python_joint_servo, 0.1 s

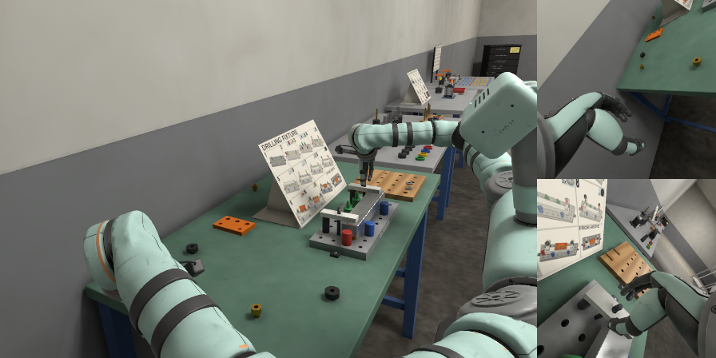R joints 91 93 -76 94 111 -123 152, 513 -521 116, 2 1 -100, 1 -100 -1, 41, tips 13 12 104, 21 65 105, 6 66 105. L joints 76 90 -44 85 130 -83 10, 571 397 193, 0 0 -100, -86 50 0, 40, tips 13 -13 105, 20 -66 105, 6 -66 105. Torso joints 175. Base. Camera 149 703 589, 49 -80 -34, -86 -51 -4
right.servo_j([1.580, 1.620, -1.330, 1.640, 1.933, -2.140, 2.655])
right.gripper.move(0.041)
right.move_thumb(0.013, 0.012, 0.104)
right.move_index(0.021, 0.065, 0.105)
right.move_middle(0.006, 0.066, 0.105)
left.servo_j([1.334, 1.573, -0.768, 1.482, 2.274, -1.455, 0.174])
left.gripper.move(0.040)
left.move_thumb(0.013, -0.013, 0.105)
left.move_index(0.020, -0.066, 0.105)
left.move_middle(0.006, -0.066, 0.105)
torso.move(0.175)
base.move(0.000, 0.000, 0.000)

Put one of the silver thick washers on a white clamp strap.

right.servo_j([1.593, 1.622, -1.327, 1.635, 1.947, -2.159, 2.655])
right.move_thumb(0.013, 0.012, 0.105)
right.move_index(0.020, 0.066, 0.105)
left.move_thumb(0.013, -0.012, 0.105)
